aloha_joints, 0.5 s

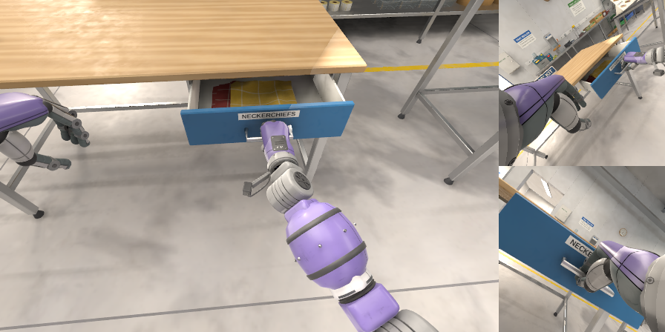R joints 45 7 -24 94 -44 -30 54, 646 -89 696, 71 0 -71, 71 0 71, 0, tips 14 42 123, 21 49 124, 5 48 122, -12 44 119. L joints 108 92 -75 135 68 -39 27, 470 253 873, 23 -11 -97, -87 42 -26, 26, tips 15 -27 124, 21 -68 125, 4 -68 125, -13 -68 122. Torso joints 275. Base. Head -5 52. Camera 199 -7 1150, 61 -5 -79, -9 -100 0
[1.892, 1.611, -1.310, 2.350, 1.185, -0.682, 0.473, 0.27, 0.015, -0.027, 0.124, 0.021, -0.068, 0.125, 0.004, -0.068, 0.125, -0.013, -0.068, 0.122, 0.789, 0.125, -0.415, 1.639, -0.770, -0.522, 0.945, 0.00, 0.014, 0.042, 0.123, 0.021, 0.049, 0.124, 0.005, 0.048, 0.122, -0.012, 0.044, 0.119, 0.275, 0.000, 0.000, 0.000, -0.086, 0.908]

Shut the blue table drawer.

[1.891, 1.610, -1.311, 2.348, 1.186, -0.681, 0.472, 0.27, 0.015, -0.027, 0.124, 0.021, -0.067, 0.125, 0.004, -0.068, 0.125, -0.013, -0.068, 0.122, 0.955, 0.077, -0.388, 1.418, -0.758, -0.457, 0.953, 0.00, 0.020, 0.077, 0.103, 0.019, 0.029, 0.113, 0.005, 0.043, 0.119, -0.012, 0.042, 0.119, 0.276, 0.000, 0.000, 0.000, -0.089, 0.906]
